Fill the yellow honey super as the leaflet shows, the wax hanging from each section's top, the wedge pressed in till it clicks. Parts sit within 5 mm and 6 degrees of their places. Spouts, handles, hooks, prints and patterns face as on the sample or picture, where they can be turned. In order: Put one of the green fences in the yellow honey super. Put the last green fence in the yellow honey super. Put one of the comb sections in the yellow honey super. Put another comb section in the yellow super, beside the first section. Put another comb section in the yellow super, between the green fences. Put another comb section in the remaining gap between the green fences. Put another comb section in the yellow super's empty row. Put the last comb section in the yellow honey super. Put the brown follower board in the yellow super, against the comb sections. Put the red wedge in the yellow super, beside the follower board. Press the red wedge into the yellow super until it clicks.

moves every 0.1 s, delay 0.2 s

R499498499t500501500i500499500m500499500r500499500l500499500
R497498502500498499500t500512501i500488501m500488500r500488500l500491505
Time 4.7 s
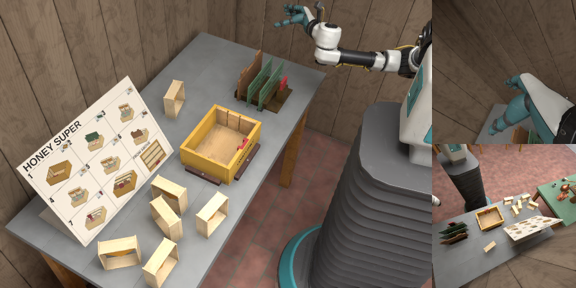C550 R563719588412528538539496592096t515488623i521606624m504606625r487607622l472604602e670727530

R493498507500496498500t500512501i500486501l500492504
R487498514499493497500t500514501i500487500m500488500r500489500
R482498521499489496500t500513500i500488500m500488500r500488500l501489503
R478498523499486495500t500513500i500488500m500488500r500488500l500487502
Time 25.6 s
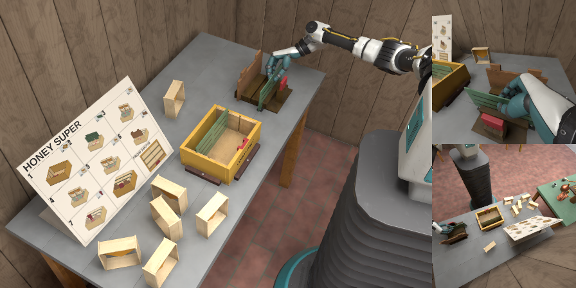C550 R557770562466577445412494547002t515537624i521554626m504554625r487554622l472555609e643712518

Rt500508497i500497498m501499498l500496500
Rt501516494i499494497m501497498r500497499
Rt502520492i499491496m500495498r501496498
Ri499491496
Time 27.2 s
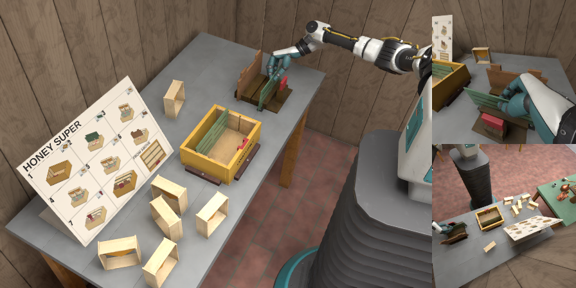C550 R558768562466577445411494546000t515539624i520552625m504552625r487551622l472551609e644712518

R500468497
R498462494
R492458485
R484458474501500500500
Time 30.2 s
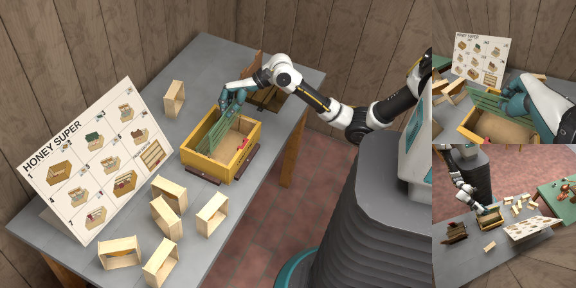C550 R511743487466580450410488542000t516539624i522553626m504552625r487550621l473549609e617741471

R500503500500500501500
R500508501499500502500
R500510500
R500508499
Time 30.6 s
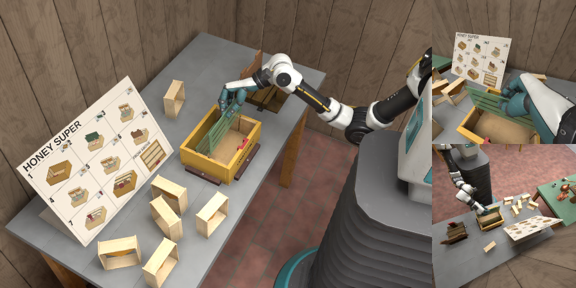C550 R511744487466579450410488542000t516539624i522553626m504552625r487550622l473549609e617741471

R500507497
R500506497
R500507498499500501500
R501508500498500502500
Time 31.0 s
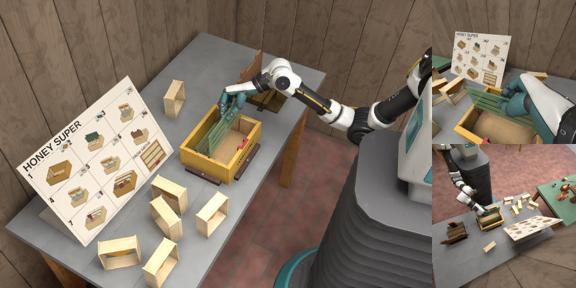C550 R511748487465578449410487542000t516539624i522553626m504552625r487550622l473549609e618742470

R502509502497500502500
R503508503497500502500
R502505502
hold
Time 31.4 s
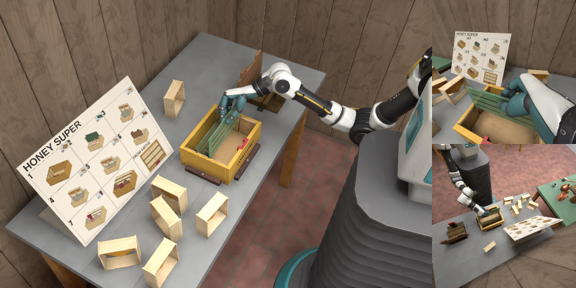C550 R511752487464577447410486542000t516539624i522553626m504552625r487550622l473549609e621742471

hold
hold
hold
hold
hold
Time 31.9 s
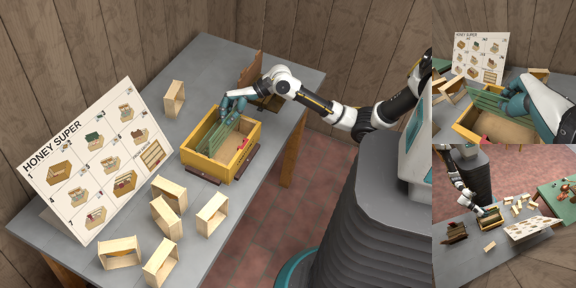C550 R511753488463575446410486542000t516539624i522553626m504552625r487550622l473549609e622742472

R501506499
R501513499500500499500
R501522498
R500524498i498487495
R500525498
R500521499
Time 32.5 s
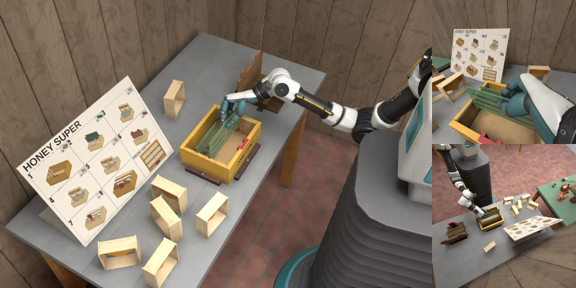C550 R511758488463576446410487542000t516539624i522553626m504552625r487550622l473549609e623743471

R501516499
R501510499t500513495i500490496m500497498
R501505499t500505499i500497499m500499500
Rt500499500i500501500m500501500r500501500l500501500
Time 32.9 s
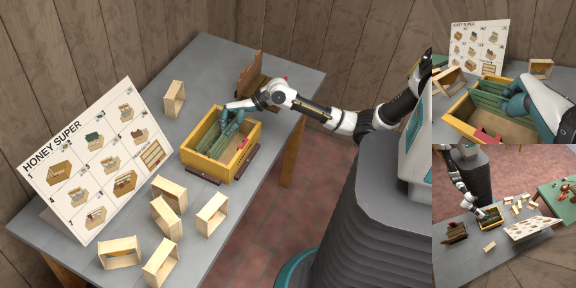C550 R511767488463576446410487542000t515539624i520553626m504552625r487550622l473549609e623743470

Rt500497500i500503500m500503500r500504500l500504500
Rt500495500i500505500m500505500r500503499l500505500
Rt500494500i500507499m500507500r500507499l499511501
R500498499t500497500i500505499r500508500
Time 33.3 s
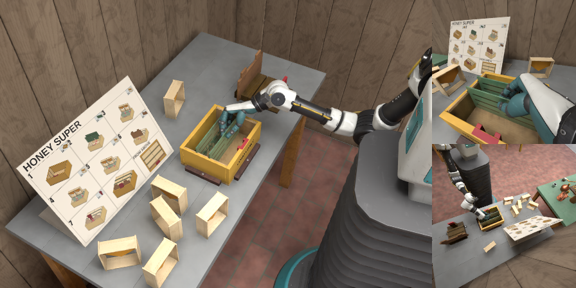C550 R511769488463576446410487542002t515537624i520555626m504554625r487552622l473550609e623743470

Ri501502500l500507500
hold
R501498498
R502498498i500499500l500501500
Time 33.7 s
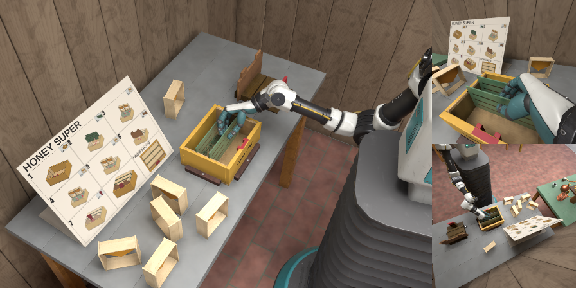C550 R511769488463576446410487542013t515533624i521561625m504560625r487560621l472561609e623743470

hold
hold
hold
hold
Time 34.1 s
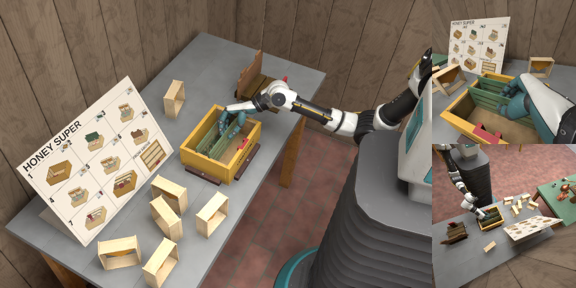C550 R512769488463576446410487542013t515533624i521560626m504561625r487561621l472563609e624744469

hold
hold
hold
R500499499
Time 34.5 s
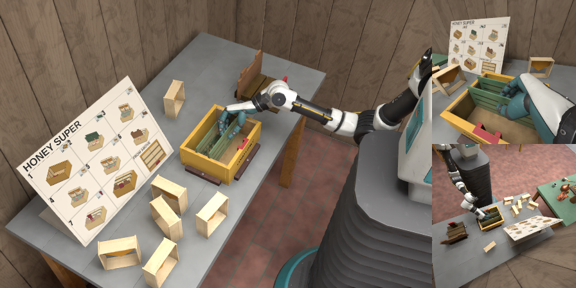C550 R512769488463576446410487542013t515533624i521560626m504561625r487561621l472563609e624744470

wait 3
R500491499
R501483499
R502472498
R506469494501498500500
R515475483501492499500
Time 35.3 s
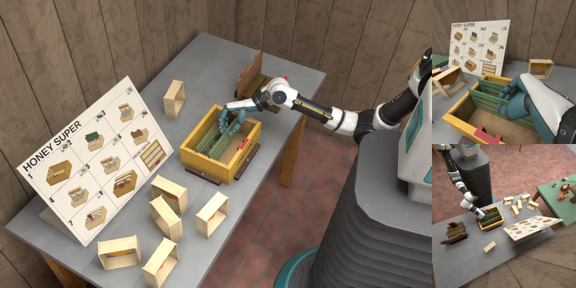C550 R512765488463576446410487542013t515533624i521560626m504561625r487561621l472563609e624743470

R526486471502486497500
R532494464502483497500
R533496462502482497500
R533498462502482497500
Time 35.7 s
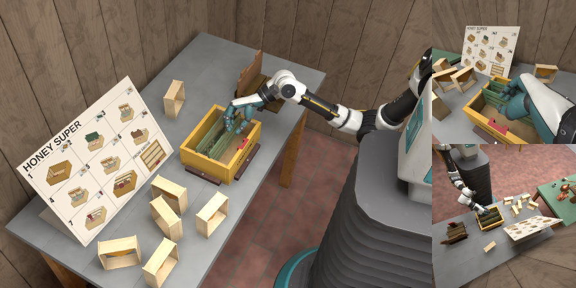C550 R519757480472578443406488531013t515533624i521560626m504561625r487561621l472563609e626744470

R533498462503482497500
R531499465503483498500
R528499468502484498500
R522499474502487498500
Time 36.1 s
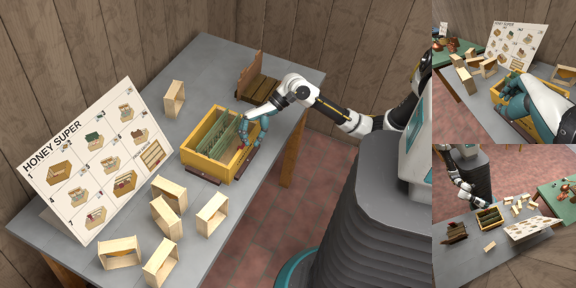C550 R533757466488581442401491507013t515533624i521560626m504561625r487561621l472563609e633746466

R516499481501491499500
R508499489501495499500
R503499495
hold
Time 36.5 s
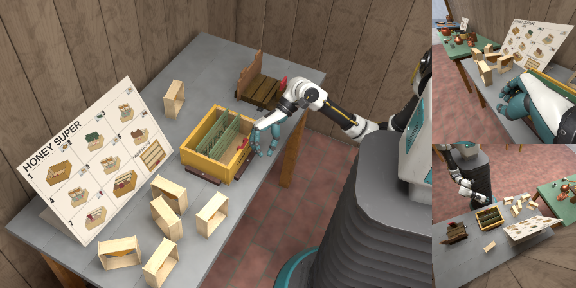C550 R542757457499582443401493492013t515533624i521560626m504561625r487561621l472563609e636747460

hold
hold
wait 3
B502499504
B506495515
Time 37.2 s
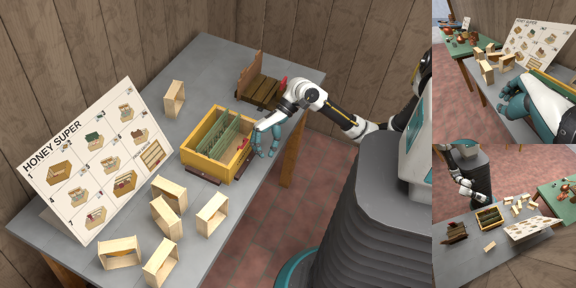C550 R542757456500582443401493491013t515533624i521560626m504561625r487561621l472563609e635747460

B513488531
R498501501 B520483546
B526479559
B529476567
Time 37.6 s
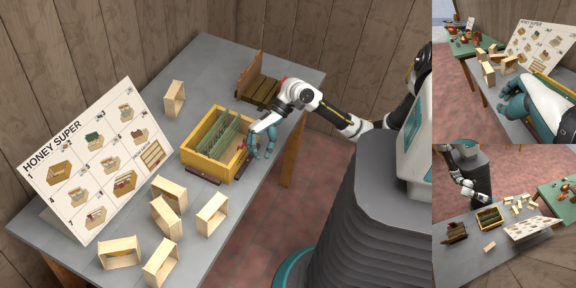C550 R535757454504582444402493483013t515533624i521560626m504561625r487561621l472563609e627747465

B530475570
B530475569
B528477564
B523481554
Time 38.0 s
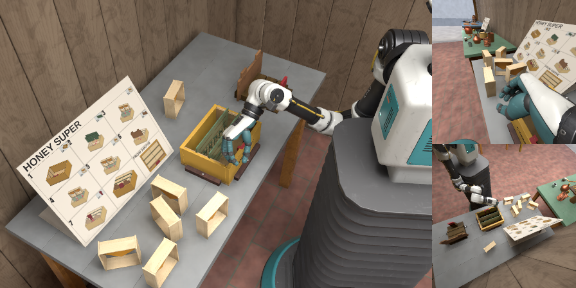C550 R519757448514582445406493465013t515533624i521560626m504561625r487561621l472563609e611747474

B518486541
B511491525
hold
hold
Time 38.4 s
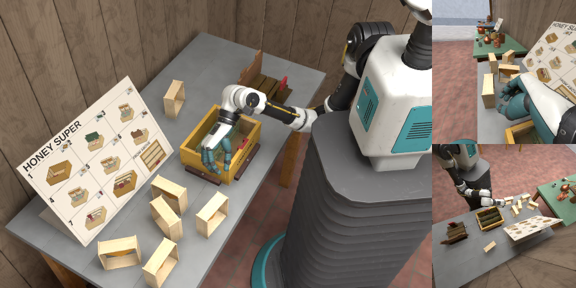C550 R506757440523582448412493452013t515533624i521560626m504561625r487561621l472563609e593747479

hold
hold
hold
hold
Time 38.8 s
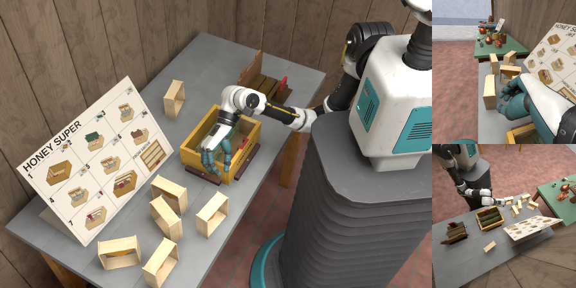C550 R507757440523582448413493452013t515533624i521560626m504561625r487561621l472563609e591747480

hold
hold
hold
Ri500501500
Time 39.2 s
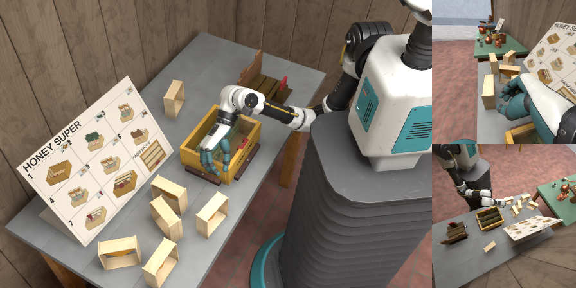C550 R506757440523582448413493452013t515533624i521560626m504561625r487561621l472563609e591747481

Rt499493502i499509502m500495496r500498499
Rt499479503i498525503m501484482r501486489l502493497
Rt500467501i496535500m502481463r503478471l506481484
Rt501465497i495534496m501491461r503483456l507475464
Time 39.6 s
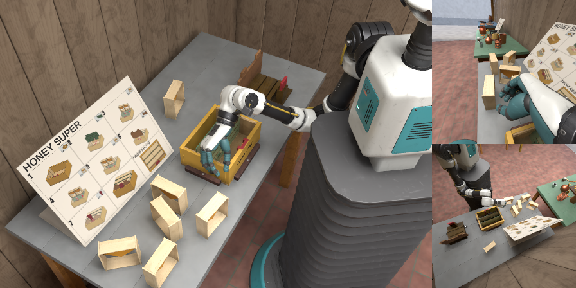C550 R507757440523582448413493452018t515529626i521566627m504557622r487559620l473563609e591747480

Rt501475496m501500471r501494462l504486462
Rm501502486r500501480l500497471
Rr500502491
Rr500501496
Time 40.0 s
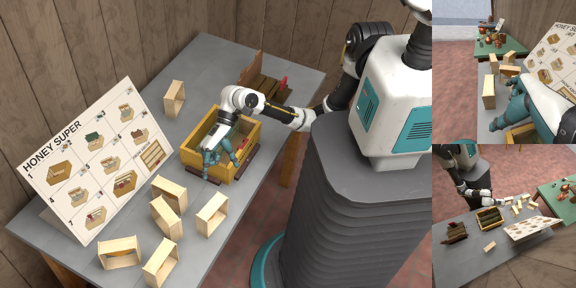C550 R507757440523582448413493452069t515491624i516604624m506543577r490539572l479538569e591747480

Rr500500497l500500498
hold
R500499499t500504501i500496501r500500499
R495499498501498500500t500515501i500482499
R488500497501495500500t500515500i500483497
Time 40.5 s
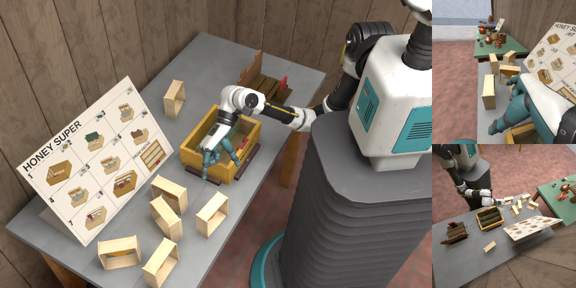C550 R507757440523582448413493452071t515488623i515605624m506543574r490540566l478539560e591747480

R477501494502491500500t500512496i500486490
R468502492503488500500t500509490i501488484
R458502489504484500500t500511484i500493489
R453503488504482501500t500507489i500497493
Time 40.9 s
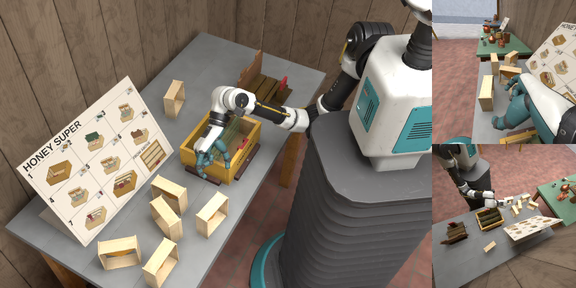C550 R501758439527583451417494444043t516506622i515583617m506543574r490540566l478539560e584746479

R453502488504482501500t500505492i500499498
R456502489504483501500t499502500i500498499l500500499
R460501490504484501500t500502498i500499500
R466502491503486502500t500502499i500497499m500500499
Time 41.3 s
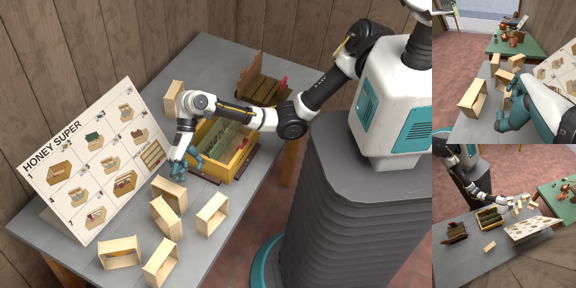C550 R480760435538586465435498424030t516516608i516577607m506543574r490540566l478539560e554733471

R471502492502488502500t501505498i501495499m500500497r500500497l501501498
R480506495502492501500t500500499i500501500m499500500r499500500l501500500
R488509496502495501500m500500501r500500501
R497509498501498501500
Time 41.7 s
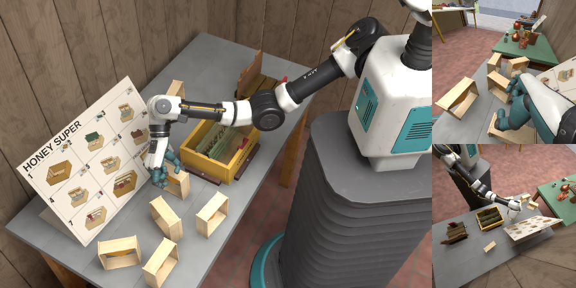C550 R469761432542587474449499414024t516519607i517573607m506543573r490540565l479539558e540721467

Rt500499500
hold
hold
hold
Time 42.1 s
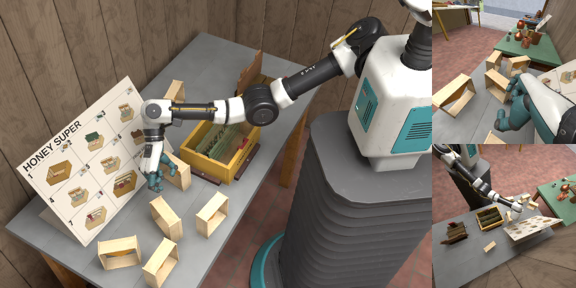C550 R467764432542587476451500413028t516517606i516577607m506543574r490540566l479539559e535714466

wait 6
R502497507500501500500
R503497517500503500500
R505498530500506500500
R506499538500508500500
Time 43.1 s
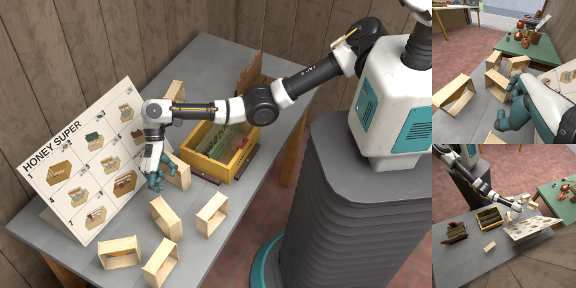C550 R467764432542588476451500413028t516517607i516577607m506543574r490540566l479539559e536715466

R506499541500508500500
R506498539500507500500
R505498530500506500500
R503498520500504500500
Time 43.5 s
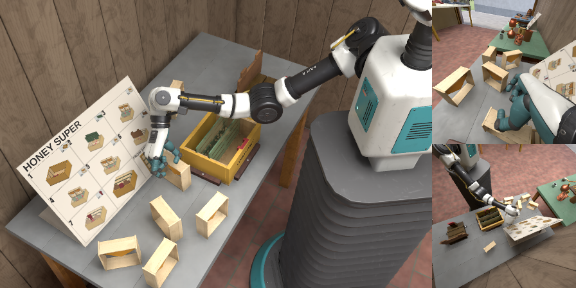C550 R468764446539588472443500418028t516517607i516577607m506543574r490540566l479539559e541721476

R502498510
hold
hold
R501499499
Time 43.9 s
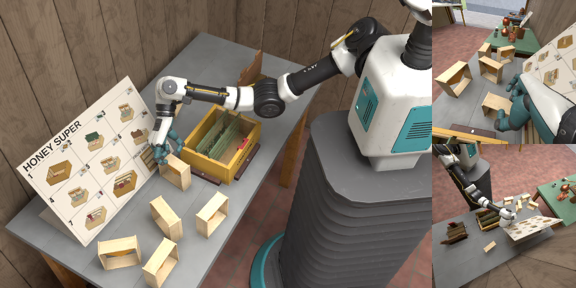C550 R469764456537588470438499422028t516517607i516577607m506543574r490540566l479539559e544724483

hold
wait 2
R501504499
R501510499501501499500
R501513499
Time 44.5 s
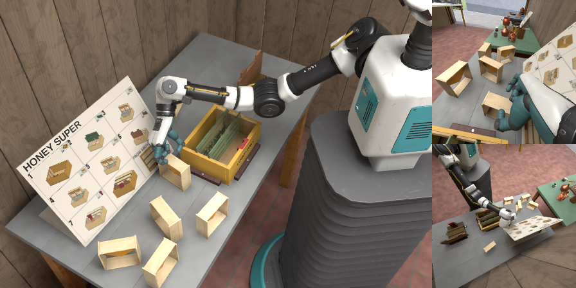C550 R469764456538588470438499422028t516517607i516577607m506543574r490540566l479539559e544724483

R501511499
R501507499
hold
hold
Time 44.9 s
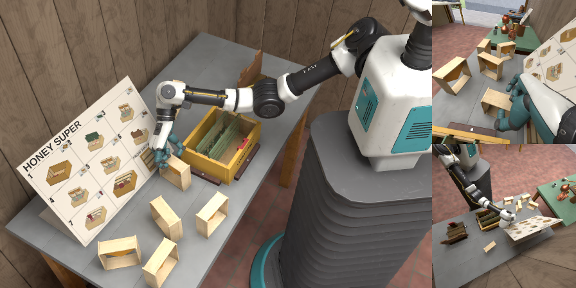C550 R469769456538587470437501422028t516517607i516577607m506543574r490540566l479539559e543723482

Rt501505500i501494501
Rt501512500i501488501
Rt501511500i501488500
Rt501506500i500498500
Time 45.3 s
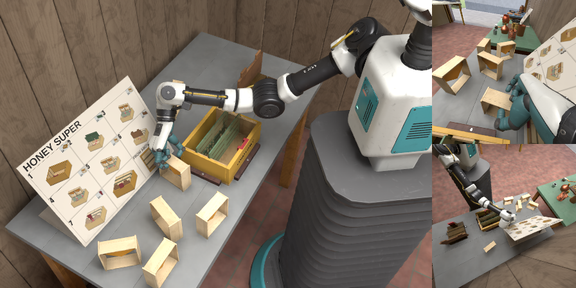C550 R469770456538587470437501422024t516520607i517573608m506543574r490540566l479539559e543723482

Rt500498499i501498498r500500499
Rt500500498i501495497m500500497r500500497l500501498
Rt499502498i501493497l501500497
Rt499503499i500497499m500500497r500500497l501500497
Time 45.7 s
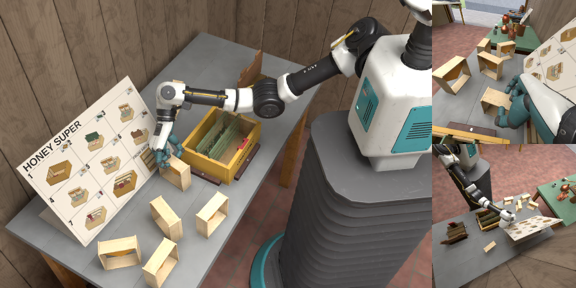C550 R469770456538587470437501422020t517522607i517570608m506543574r490540566l479539559e543723482

Rt500505498i501494498m500500497r500500497l500500498
Rm500500497r500500497l500500498
Rt500502499i501495499m500500497r500500497l500500498
Rt500503499m500500497r500500497l500501498
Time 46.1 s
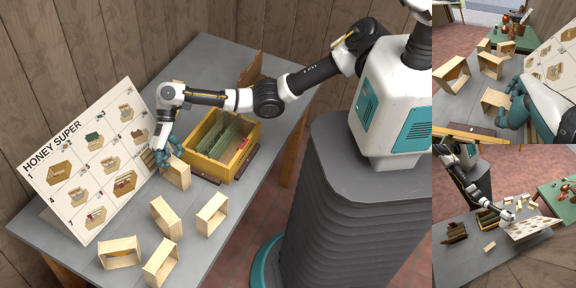C550 R469770456538587470437501422019t517522607i517569608m506543569r490540562l479539556e543723482

R502494499i500494498m500500497r500501498l500501498
R502487499t499504498m500500497r500501498
R501476499i501494498m500501498l500501499
R501465499
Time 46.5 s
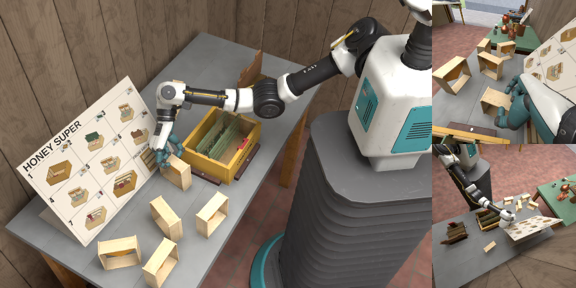C550 R470769456538587470437501422019t517522607i517569608m507543566r490541559l479540553e543724482

R500455500t500502499i501496499r499502499
R499448501500501500500m500500501r499501500
R495448506499506500500m500500502r500501501l500500501
R490456513499512500500
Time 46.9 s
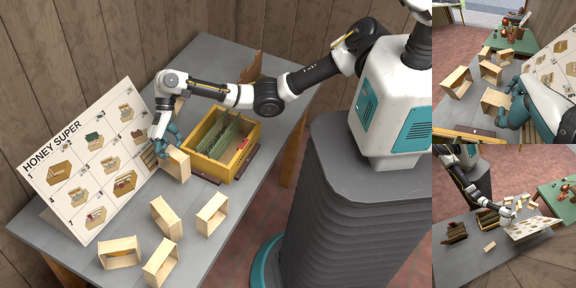C550 R469755456538588470437501422020t517522607i517569608m507544564r490542557l478541552e543723484

R486470518499517500500
R486485520500519500500
R490495519500520500500
R496499517500520500500
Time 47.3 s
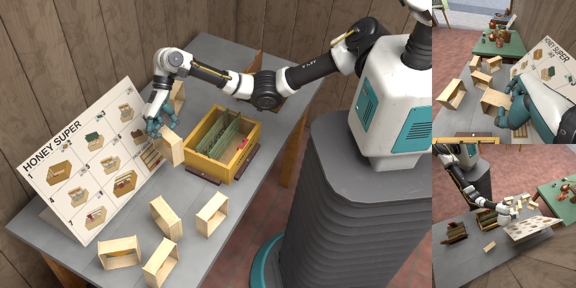C550 R464740461532587463425500434020t517522607i517569608m506544566r490542558l478541553e542721489

R504499515500521500500
R512499513500521500500
R517499512500520501500
R520498511500520501500t499502498m500500501r500499501
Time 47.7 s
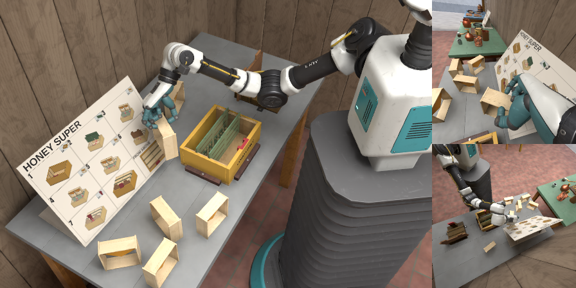C550 R463740468521587456409500458020t517522607i517569608m506544566r490542558l478541553e548725495

R521498511500520500500i500495498
R521499510500520500500t499503498m500500499r499500500
R521499510500520500500i501494498r499501499l501500499
R521499510499520500500t500504498i501493498m500500498r500501498
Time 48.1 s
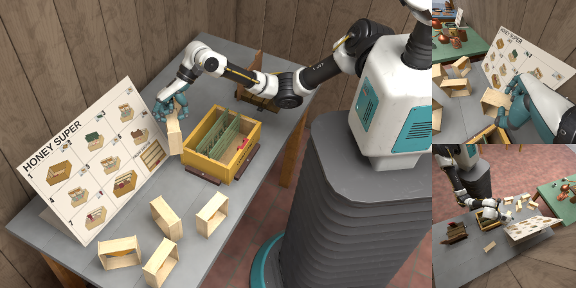C550 R470740473507587452401499485020t517522607i517570608m506544567r490541559l478541553e561732501

R521498510500519500500t500503498i501494498m500500498r500501498
R521499510500519500500l500501499
R521499509500520500500t500502499i501495498m500500501
R520499509500520500500t499502499i501494498m500500501
